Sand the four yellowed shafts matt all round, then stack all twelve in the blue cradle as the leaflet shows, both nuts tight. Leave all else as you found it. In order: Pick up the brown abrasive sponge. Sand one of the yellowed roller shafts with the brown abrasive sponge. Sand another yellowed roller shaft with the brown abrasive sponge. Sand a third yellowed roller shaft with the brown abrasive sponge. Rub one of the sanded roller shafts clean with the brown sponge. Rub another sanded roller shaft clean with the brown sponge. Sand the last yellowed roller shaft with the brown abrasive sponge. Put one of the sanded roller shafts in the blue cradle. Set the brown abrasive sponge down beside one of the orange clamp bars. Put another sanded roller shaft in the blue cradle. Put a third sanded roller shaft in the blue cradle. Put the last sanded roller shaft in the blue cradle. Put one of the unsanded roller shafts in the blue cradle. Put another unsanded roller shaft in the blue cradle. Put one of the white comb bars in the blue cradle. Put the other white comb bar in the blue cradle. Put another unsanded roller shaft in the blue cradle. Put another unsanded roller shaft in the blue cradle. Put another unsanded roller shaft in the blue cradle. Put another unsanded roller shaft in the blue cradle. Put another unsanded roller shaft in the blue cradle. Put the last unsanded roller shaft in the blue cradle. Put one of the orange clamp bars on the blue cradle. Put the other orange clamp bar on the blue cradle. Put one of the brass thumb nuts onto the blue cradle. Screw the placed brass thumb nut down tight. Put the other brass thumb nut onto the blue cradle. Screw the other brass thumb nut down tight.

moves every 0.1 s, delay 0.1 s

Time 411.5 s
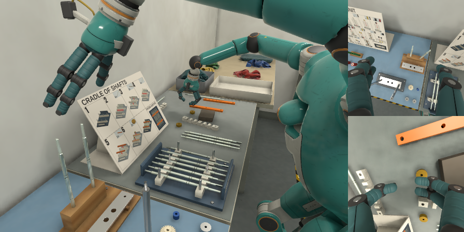C526 R515627544485598509585517450033t500474630i512524631m488524630e598544539 L457539348448585504515505599126t500575646i512426646m488426646e550506308

B539470542
B535473538
B529478532
B521485523
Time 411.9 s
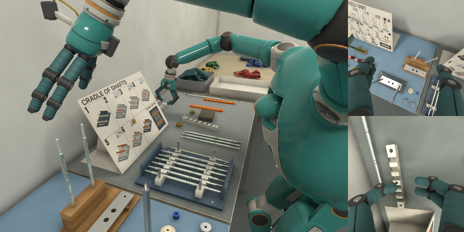C526 R483627545484599506591517462033t500474630i512524631m488524630e562544551 L452539343448585497502505600126t500575646i512426646m488426646e550506316

B511492513
hold
hold
hold
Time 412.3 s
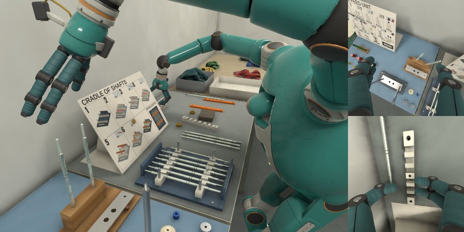C526 R478627543484599506592517464033t500474630i512524631m488524630e557544552 L452539341448585496500505600126t500575646i512426646m488426646e550506317

hold
hold
hold
hold
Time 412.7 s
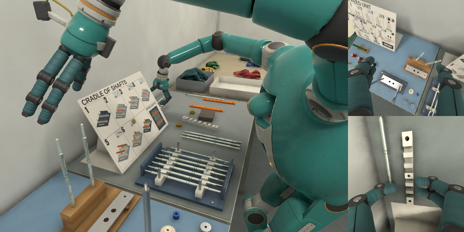C526 R478627543484599506592517464033t500474630i512524631m488524630e557544553 L452539341448585496500505600126t500575646i512426646m488426646e550506317

R500504500499500498500
R500510501499500496500
R500519502497500493500
R500525502496499491500
